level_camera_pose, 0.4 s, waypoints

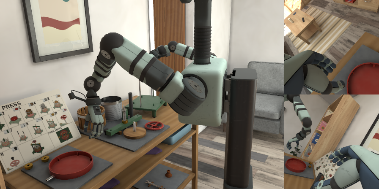R -12 290 1412, -30 74 -60, -76 -57 -32, 59, tips 13 3 105, 18 75 106, 3 75 105, -10 76 102. L -243 458 967, -43 90 7, -63 -35 70, 32, tips 13 -17 104, 18 -62 105, 3 -61 105, -10 -62 102. Base. Camera 643, -1 30 95, 100 5 0
R497573603470574440424443468059t500500500i500500500m500500500r500500500 L439614492457590507437465570032t500500500i500500500m500500500r500500500 B500500500

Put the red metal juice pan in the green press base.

R497573603470574440424443468060t499500500 L439626496474597498411477538032
